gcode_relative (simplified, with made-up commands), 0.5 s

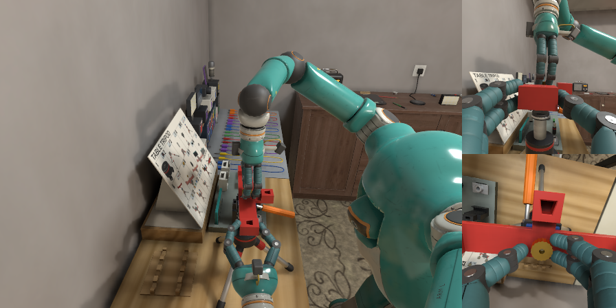R 454 -3 297, 3 2 -100, -23 97 1, 26, tips 0 -22 144, 12 21 146, -12 21 146. L 446 126 279, 13 -94 33, -99 -14 -2, 35, tips 0 26 145, 12 -27 146, -12 -26 146. Base. Camera 453 655 747, 6 -88 -47, -100 -8 1

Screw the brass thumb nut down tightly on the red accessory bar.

T1 G91 G1 X0.1 Y2.2 Z7.9 A-0.8 B-0.4 C27.6 S26.8
T1 M100 (thumb) 0.0 -0.9 1.0
T1 M100 (index) 0.0 0.4 1.2
T1 M100 (middle) 0.0 0.3 1.2
T2 G91 G1 X0.0 Y0.0 Z0.0 A0.0 B0.0 C0.0 S20.7
